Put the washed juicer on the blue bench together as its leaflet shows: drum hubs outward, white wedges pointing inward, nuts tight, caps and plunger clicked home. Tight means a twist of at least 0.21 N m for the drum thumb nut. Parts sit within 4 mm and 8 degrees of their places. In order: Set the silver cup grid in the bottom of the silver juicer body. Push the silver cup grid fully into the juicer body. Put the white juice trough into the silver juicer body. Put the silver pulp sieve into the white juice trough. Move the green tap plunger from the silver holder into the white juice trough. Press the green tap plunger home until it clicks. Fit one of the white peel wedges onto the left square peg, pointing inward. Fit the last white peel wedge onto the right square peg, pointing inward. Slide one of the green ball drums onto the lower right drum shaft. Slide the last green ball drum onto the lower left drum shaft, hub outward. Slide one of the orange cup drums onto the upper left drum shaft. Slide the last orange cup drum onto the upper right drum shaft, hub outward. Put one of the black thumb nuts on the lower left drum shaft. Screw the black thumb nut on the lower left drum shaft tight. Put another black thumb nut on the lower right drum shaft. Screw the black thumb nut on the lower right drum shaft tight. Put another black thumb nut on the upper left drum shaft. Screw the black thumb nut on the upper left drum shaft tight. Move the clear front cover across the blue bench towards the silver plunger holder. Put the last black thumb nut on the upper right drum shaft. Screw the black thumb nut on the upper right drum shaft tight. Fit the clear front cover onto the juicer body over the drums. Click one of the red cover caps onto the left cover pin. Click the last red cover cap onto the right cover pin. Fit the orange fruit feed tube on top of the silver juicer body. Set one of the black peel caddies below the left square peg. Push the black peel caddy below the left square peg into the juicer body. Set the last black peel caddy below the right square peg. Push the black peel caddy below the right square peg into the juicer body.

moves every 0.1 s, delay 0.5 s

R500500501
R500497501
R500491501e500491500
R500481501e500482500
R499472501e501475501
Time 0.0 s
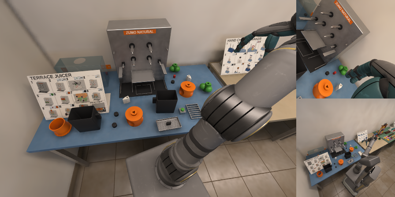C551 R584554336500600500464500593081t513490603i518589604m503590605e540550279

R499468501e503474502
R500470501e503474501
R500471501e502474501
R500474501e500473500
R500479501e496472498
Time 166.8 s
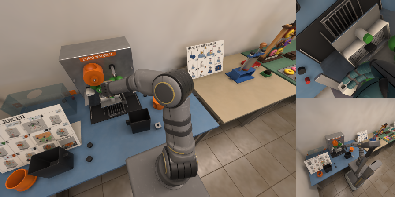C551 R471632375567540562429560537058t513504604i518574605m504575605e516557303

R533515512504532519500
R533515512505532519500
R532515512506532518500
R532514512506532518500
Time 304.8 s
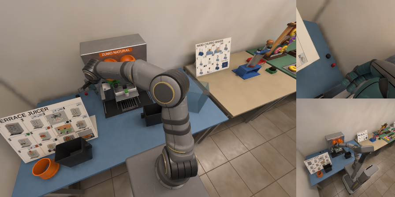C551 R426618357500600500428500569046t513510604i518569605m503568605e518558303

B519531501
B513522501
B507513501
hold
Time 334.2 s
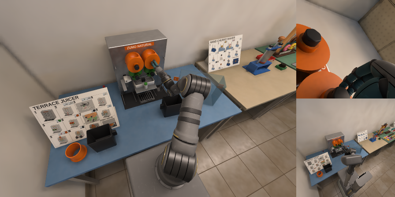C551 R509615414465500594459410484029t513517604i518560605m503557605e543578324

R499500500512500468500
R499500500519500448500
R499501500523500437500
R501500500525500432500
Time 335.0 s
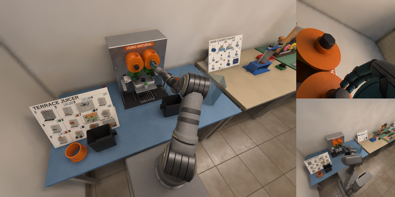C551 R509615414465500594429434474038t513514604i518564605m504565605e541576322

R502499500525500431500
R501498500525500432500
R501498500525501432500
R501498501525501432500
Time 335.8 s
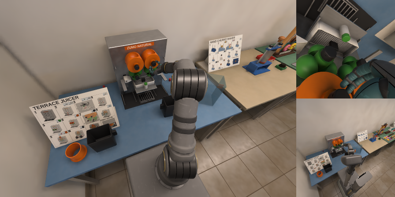C551 R509616414465500594446582480038t513514604i518564605m504565605e527559307

R501501500510501473500
R500500500509500476500
R499500500509500477500
R500500500512500468500
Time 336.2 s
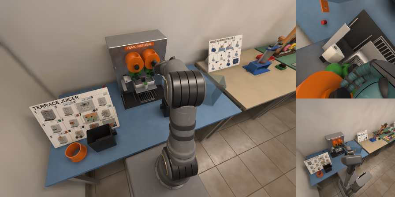C551 R510615414465500593517598507038t513514604i518564605m504565605e522554299

R500499500517501454500
R500499500521501442500
R499499500524500435500
R498499500525500433500
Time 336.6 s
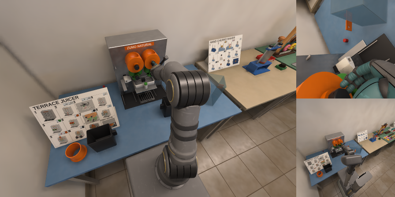C551 R510615414465500594547586518038t513514604i518564605m504565605e524554298

R498499500526500432500
R499499500527500431500
R499500500527500431500
R499500499526499431500
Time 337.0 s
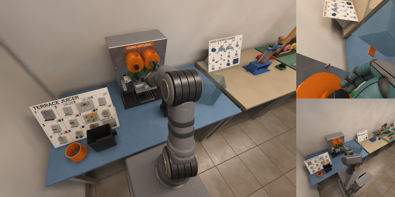C551 R510615414465501594583547530038t513514604i518564605m504565605e521556302

R499501499526499431500
R499501499526499431500
R500501500526500431500
R500501500526500432500
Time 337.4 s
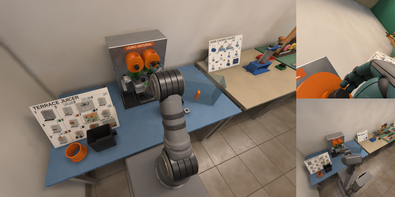C551 R510614414465501594588466533038t513514604i518564605m504565605e514564312

R499501500526499432500
R499501499521499445500
R499500499513499466500
hold
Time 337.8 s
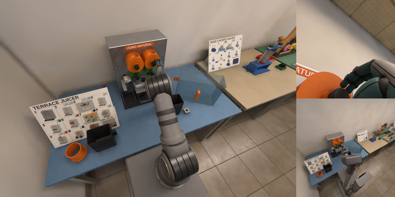C551 R509614414465501594535407514038t513514604i518564605m504565605e509575321

R501500500
hold
hold
hold
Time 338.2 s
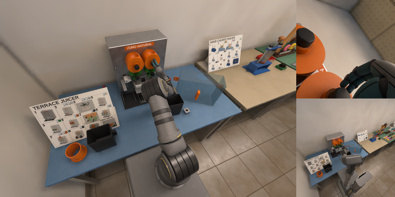C551 R509615414465500594465407487038t513514604i518564605m504565605e506585326

Rm500499500
Rt500505500i500495500m500495500
Rm500495500
Ri500495500m500495500
Rt500503500i500496500m500495500
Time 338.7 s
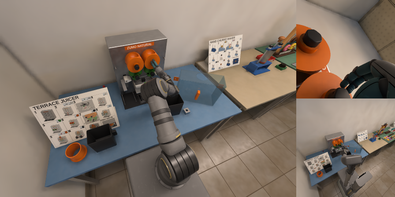C551 R509615414465500594459410485038t513514604i518564605m504565605e506586327

Rt500498500i500496500m500495500
Rt500499500i500499500m500499500
Rt501508499i500496499m500498499
Rt501516497i500491498m500495498
Rt502520495i499488496m500493497
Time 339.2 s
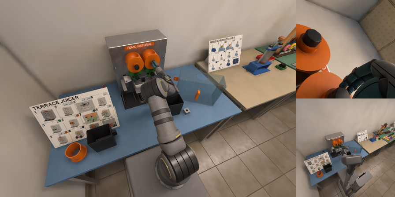C551 R509615414465500594459410485029t513518604i518559605m504559605e506586326

Ri499488496
R500499500495500514500t501519495i499486496m500492498
R501499500487500535500
R501499500480500553500
R502499500476500563500t503520494
R501500500475500567500
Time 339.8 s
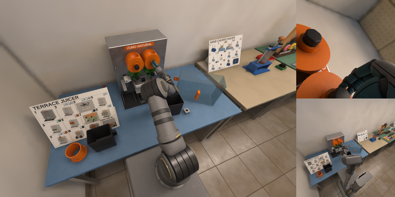C551 R509615414465500594459410485024t513520604i517557605m503557605e506586326

R501500500475500569500
R501500500475500569500
R501500500475500569500
R501500500474500568500
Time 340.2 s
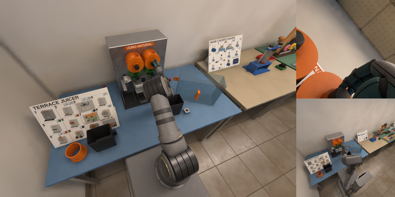C551 R509615414465500594496400499024t512520604i517556605m503556605e508583326

R501500500474500568500
R501500500474499569500
R500500500475500569500
R500500500475500569500
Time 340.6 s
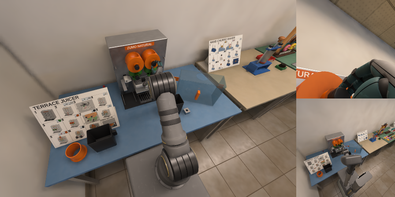C551 R510615414465500594567430525023t513520604i517556605m503555605e512573320

R500500500475500568500
R500500500478499559500
R500499500483499545500
R500499500488499532500
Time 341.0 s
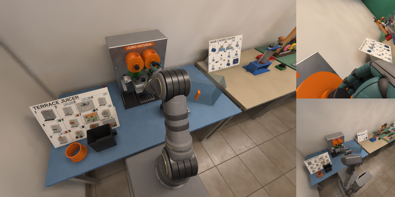C551 R510615415465500594594507535024t513519604i517556605m503555605e518562311

R500500500490499525500
R501501500491499523500e493498496
R500500500492499522500t501521494i500488496m501495498e483499496
R500499500490499529500
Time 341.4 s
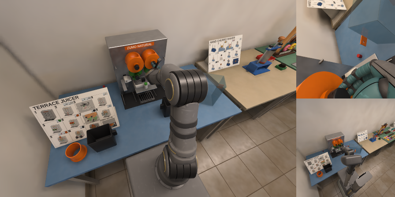C551 R509615415466500594562575523023t512519604i517556605m503555605e523555301

R500499500485500542500
R500499500479500556500
R500500500476500564500
R500500500475499567500
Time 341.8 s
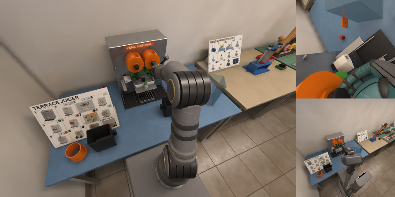C551 R509615414465500594536592513024t512519604i517556605m503555605e524554299

R500499500475499568500
R500499500475499569500t505521494
R500499500475499569500e521526533
R500499500476500570500
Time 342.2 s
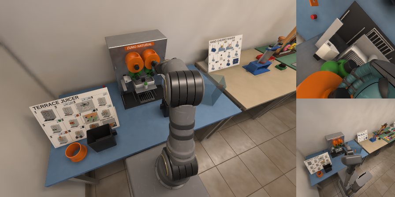C551 R509615415466500594487599495023t511520604i518556605m504556605e521555299

R500499500476500569500
R501499500476500570500
R501499500476500569500
R501499500475500570500
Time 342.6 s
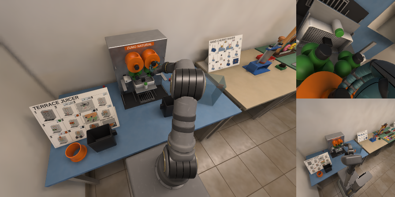C551 R509615414466501594423557471023t511520604i518556605m504556605e527560308

R501500500475501569500
R501500500479501560500
R501500500487501539500e515513505
R501500500494500519500
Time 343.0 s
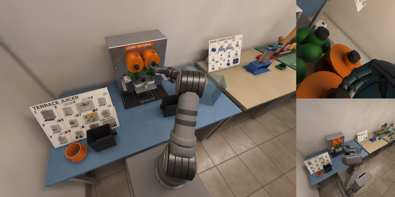C551 R509615414465501594409477466023t512520604i518556605m504555605e534569318

hold
Rt505521494
hold
Rt503517495i499490497m500495498
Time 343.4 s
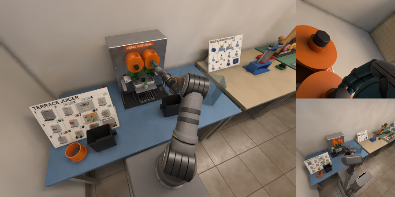C551 R509615414465500594450415482023t512520604i518556605m504556605e541577323

Rt500506498i499496499m500498499
Rt499499500i500501500m500501500
Rt499499500m500501500
Rt499498500i500501500m500502500
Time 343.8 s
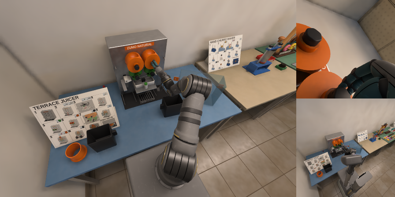C551 R509615414465500594459410484023t513520604i519556605m504556605e544579324

Rt500498500i500502500m500502500
Rt500495500i500505500m500506500
Rt500496500i500506500m500506500
Rt500498500i499504500m500505500
hold
R500500500501500497500
R500500500507500479500
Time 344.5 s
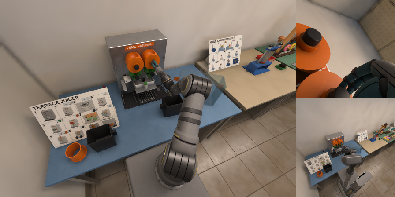C551 R509615414465500594459410484029t512517604i519559605m503558605e544579324

R499500500515500457500
R500500500522500440500
R500500500525500432500
R501500500526500429500
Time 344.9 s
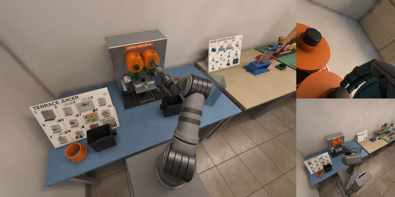C551 R509615414465500594459410485038t512514604i518564605m503564605e544579324

R501500500526500429500
R502500500526500429500
R502500500526500428500
R502499501526500428500
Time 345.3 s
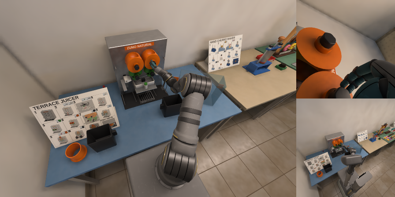C551 R509615414465500594429434474038t512514604i518564605m503565605e541575322

R501498501526500428500
R501498501526500429500
R501498500525501429500
R501498500523501435500
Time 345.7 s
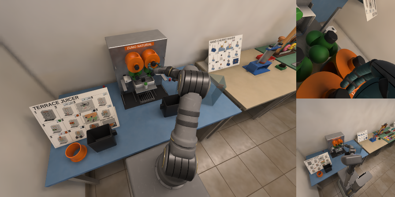C551 R509616414465500594407515466038t512514604i518564605m503565605e535566315

R501498500521501443500
R500499500519500449500
R500501500517501453500
R500501500516501455500
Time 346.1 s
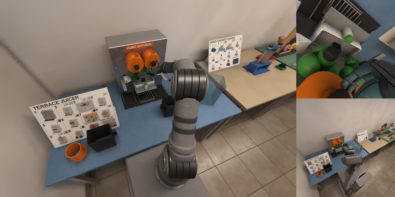C551 R509616415465500594451585482038t512514604i518564605m503565605e527558305

R499500500516501456500e498504507
R499499500519500451500
R500499500522500443500
R500499500525500435500
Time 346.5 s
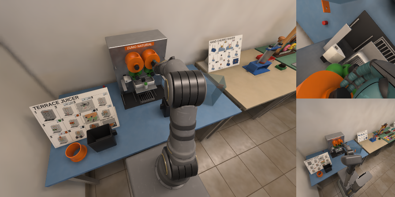C551 R510615415464500593518598507038t512514604i518564605m503565605e522554299

R499499500526500431500
R498500500527500430500
R498500500527500429500
R498500500528500429500
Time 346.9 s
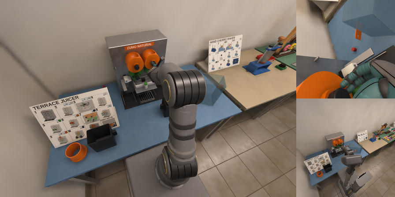C551 R510615415465501594564573523038t512514604i518564605m503565605e522555300

R499501499528500429500
R499501499528500429500
R500501499527500429500
R499501499522499443500e486532518
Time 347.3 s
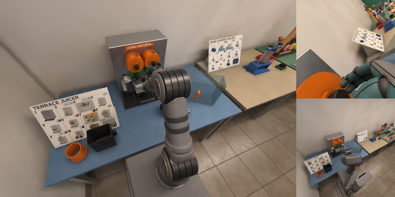C551 R510615415465501594594500535038t512514604i518564605m503565605e516561309

R500501499514499464500
hold
R500500500502500495500
hold
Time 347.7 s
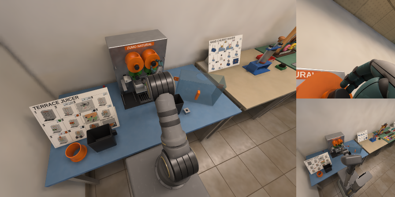C551 R509614415465501594561424523038t512514604i518564605m503565605e510573319

hold
Rt500504500i500497500m500496500
Rt500506500i500496500m500495500
Ri500495500m500495500
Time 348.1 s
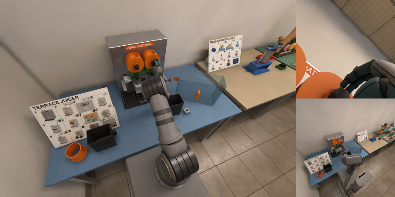C551 R509615414465500594515401506038t512514604i518564605m503565605e506581324

Rt500504500i500496500m500495500
Rt500499500i500496500m500495500
Ri500496500m500495500
Rt501504499i500498499m500499499
Rt501514497i500495498m500498498
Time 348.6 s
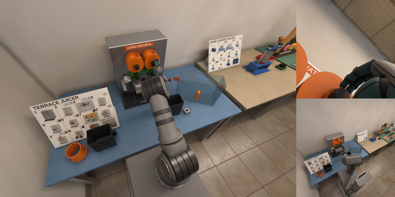C551 R509615414465500594514401505032t512517604i518562605m503562605e506581324

Rt502521495i500490497m500495498
Rt502520494i500488497m500493498
R501499500498500505500
R502499500492500523500t501513497i499493498m500495498
R502499500484500543500
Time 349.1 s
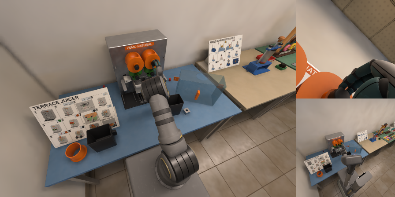C551 R509614414465500594514401505027t512517604i518558605m503557606e506581324

R502499500479500557500
R502500500476500563500
R502500500476500565500t500516496i499492498
R502500500476500566500t501518495i499490498m501495499
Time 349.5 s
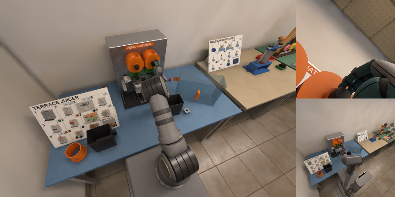C551 R509615414465500594515401506024t513521604i518557605m503557605e506581324

R501501500476500566500t501520494i499489497m501494498
R501501500475500566500
R501501500475500565500
R501501500475499565500
